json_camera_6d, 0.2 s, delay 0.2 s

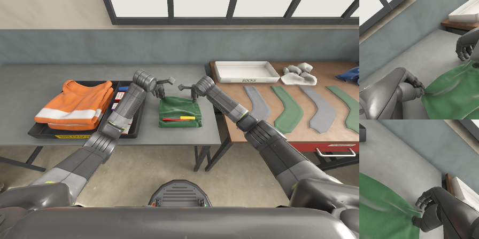R 87 -129 751, -4 54 84, 0 -84 54, 26, tips 15 26 124, 21 67 125, 4 67 125, -13 68 122, -28 70 109. L -101 -136 691, 11 54 83, 0 84 -55, 0, tips 17 -47 124, 23 -57 127, 4 -43 124, -13 -47 121, -28 -49 109. Base. Head 0 52. Camera 562, 0 -57 -82
{"right": {"position": [0.087, -0.129, 0.751], "rotation": [-0.999, -0.020, -0.030, 0.001, -0.839, 0.544], "gripper": 0.026, "thumb": [0.015, 0.026, 0.124], "index": [0.021, 0.067, 0.125], "middle": [0.004, 0.067, 0.125], "ring": [-0.013, 0.068, 0.122], "little": [-0.028, 0.070, 0.109]}, "left": {"position": [-0.101, -0.136, 0.691], "rotation": [0.994, -0.057, -0.090, -0.002, 0.837, -0.547], "gripper": 0.000, "thumb": [0.017, -0.047, 0.124], "index": [0.023, -0.057, 0.127], "middle": [0.004, -0.043, 0.124], "ring": [-0.013, -0.047, 0.121], "little": [-0.028, -0.049, 0.109]}, "base": [0.000, 0.000, 0.000], "head": [0.002, 0.908]}

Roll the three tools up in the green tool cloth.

{"right": {"position": [0.087, -0.128, 0.755], "rotation": [-0.999, -0.020, -0.030, 0.001, -0.840, 0.543], "gripper": 0.026, "thumb": [0.015, 0.026, 0.124], "index": [0.021, 0.067, 0.125], "middle": [0.004, 0.067, 0.125], "ring": [-0.013, 0.068, 0.122], "little": [-0.028, 0.070, 0.109]}, "left": {"position": [-0.101, -0.136, 0.691], "rotation": [0.994, -0.057, -0.090, -0.002, 0.837, -0.547], "gripper": 0.000, "thumb": [0.022, -0.092, 0.095], "index": [0.018, -0.023, 0.111], "middle": [0.006, -0.034, 0.118], "ring": [-0.013, -0.047, 0.122], "little": [-0.028, -0.049, 0.109]}, "base": [0.000, 0.000, 0.000], "head": [0.001, 0.908]}
